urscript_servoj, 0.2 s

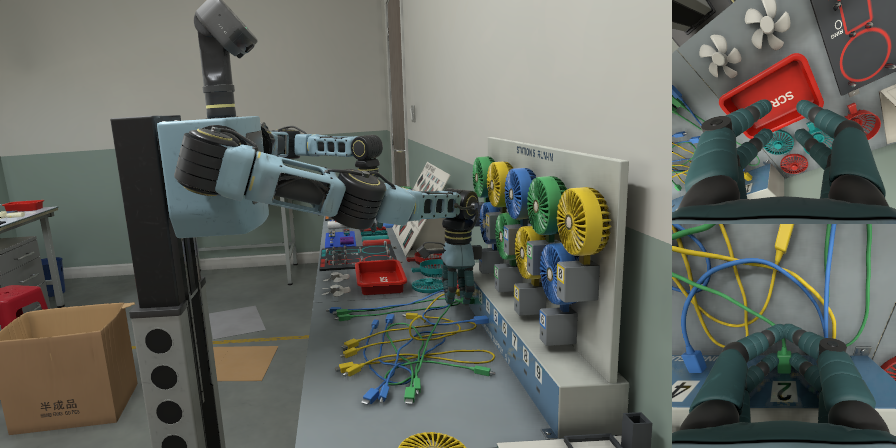R joints 69 -9 -79 36 68 -83 -46, 548 22 845, -3 -1 -100, -1 100 -1, 0, tips 19 -4 130, 19 4 131, -19 13 131, -19 -13 131. L joints 59 83 -64 126 84 -88 -76, 373 322 963, 0 0 -100, 48 88 0, 25, tips 18 21 131, 19 -20 131, -19 -21 131, -19 21 131. Torso joints 728. Base. Camera 301 -1109 1288, -2 98 -22, 100 0 -7
servoj([1.2050, -0.1499, -1.3855, 0.6229, 1.1844, -1.4399, -0.8100]) # right
rq_move(255) # right
set_thumb([0.019, -0.004, 0.130]) # right
set_index([0.019, 0.004, 0.131]) # right
set_middle([-0.019, 0.013, 0.131]) # right
set_ring([-0.019, -0.013, 0.131]) # right
servoj([1.0318, 1.4482, -1.1188, 2.2051, 1.4688, -1.5399, -1.3313]) # left
rq_move(198) # left
set_thumb([0.018, 0.021, 0.131]) # left
set_index([0.019, -0.020, 0.131]) # left
set_middle([-0.019, -0.021, 0.131]) # left
set_ring([-0.019, 0.021, 0.131]) # left
set_torso([0.728])
set_base([0.000, 0.000, 0.0000])

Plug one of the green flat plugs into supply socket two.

servoj([1.2080, -0.1608, -1.3834, 0.5971, 1.1857, -1.4365, -0.8239]) # right
set_thumb([0.019, 0.018, 0.115]) # right
set_index([0.019, -0.030, 0.103]) # right
set_middle([-0.019, -0.023, 0.106]) # right
set_ring([-0.019, 0.023, 0.106]) # right
servoj([1.0318, 1.4482, -1.1188, 2.2060, 1.4687, -1.5401, -1.3306]) # left
rq_move(197) # left
set_index([0.019, -0.021, 0.131]) # left
